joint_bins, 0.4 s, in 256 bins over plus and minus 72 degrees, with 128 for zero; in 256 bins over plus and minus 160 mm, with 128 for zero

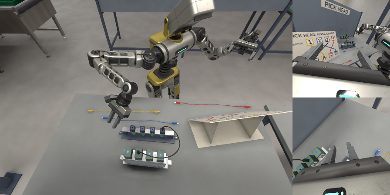R joints 71 124 -71 133 -126 88 96, 217 -596 230, 11 -71 -69, -99 -13 -2, 35. L joints 18 39 23 117 -58 86 -37, 367 222 335, 20 -98 -7, -98 -20 -1, 110. Torso joints 466. Base. Camera 578 -619 842, -50 34 -80, 61 79 -5

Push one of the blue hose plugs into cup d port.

128 128 128 128 128 128 128 80 128 128 128 128 128 128 128 255 128 117 129 104
